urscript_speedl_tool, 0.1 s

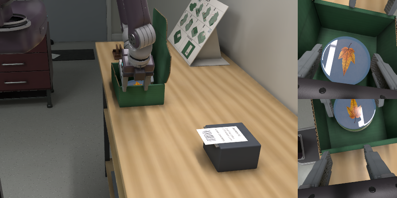R -32 486 1113, -9 89 44, 98 0 21, 61. L -26 515 1221, 15 71 -69, -98 0 -21, 91. Base. Camera 571, 1 43 90, 100 -3 0

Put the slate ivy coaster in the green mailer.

speedl(in_tool([0.000, 0.000, 0.000, 0.00, 0.00, 0.00]), a=5) # right
rq_move(90) # right
speedl(in_tool([-0.005, 0.003, 0.000, 0.00, 0.00, 0.00]), a=5) # left
rq_move(35) # left
set_base([0.000, 0.000, 0.00])
